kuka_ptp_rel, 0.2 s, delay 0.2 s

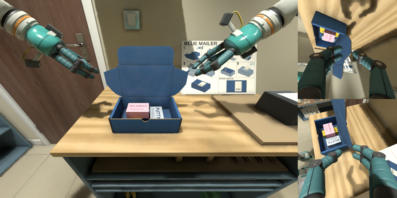R joints 50 57 -28 96 93 -68 51, 533 -170 186, 25 65 -72, 95 -31 5, 25, tips 0 -22 145, 12 20 146, -12 20 146. L joints 52 65 -36 98 98 -59 -124, 534 193 183, 30 -63 -72, 91 42 1, 26, tips 0 22 145, 12 -21 147, -12 -20 147. Torso joints 479. Base. Head 0 31. Camera 198 0 276, 85 0 -52, 0 -100 0

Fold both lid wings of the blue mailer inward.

R: PTP_REL {A1 -0.06, A2 -0.22, A3 -0.15, A4 -0.11, A5 -0.21, A6 0.21, A7 -0.06}
R: GRIP(26.4)
R: SET_thumb({thumb_x 0.0, thumb_y -1.4, thumb_z 0.2})
R: SET_index({index_x 0.0, index_y 2.8, index_z 0.7})
R: SET_middle({middle_x 0.0, middle_y 1.9, middle_z 0.0})
L: PTP_REL {A1 -0.03, A2 -0.29, A3 -0.16, A4 -0.03, A5 -0.37, A6 0.19, A7 0.13}
L: GRIP(25.8)
